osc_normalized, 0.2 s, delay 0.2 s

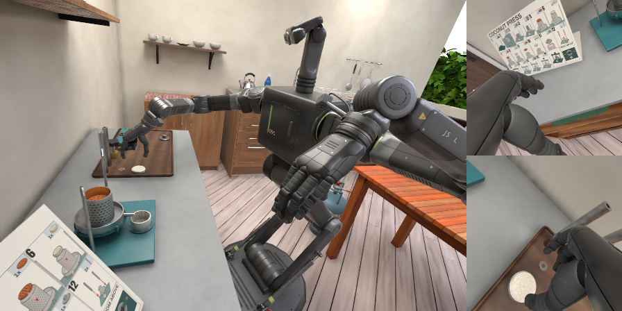R 546 -326 90, 0 0 -100, 100 -7 0, 46, tips 15 5 125, 15 89 126, 6 44 74, -10 40 66, -22 39 60. L 343 366 295, 0 0 -100, -100 1 0, 96, tips 15 12 123, 21 -106 124, 4 -106 125, -13 -107 122, -28 -104 102. Base. Camera 657 587 535, -50 -76 -42, -86 49 13

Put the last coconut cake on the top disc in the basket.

[-0.005, -0.007, -0.049, 0.000, 0.000, 0.000, 0.04, 0.000, 0.000, 0.000, 0.000, 0.000, 0.000, 0.000, 0.000, 0.000, 0.000, 0.000, 0.000, 0.000, 0.000, 0.000, 0.003, 0.002, -0.001, 0.000, 0.000, 0.000, -1.00, 0.000, 0.000, 0.000, 0.000, 0.000, 0.000, 0.000, 0.000, 0.000, 0.000, 0.000, 0.000, 0.000, 0.000, 0.000, 0.000, 0.000, 0.000]
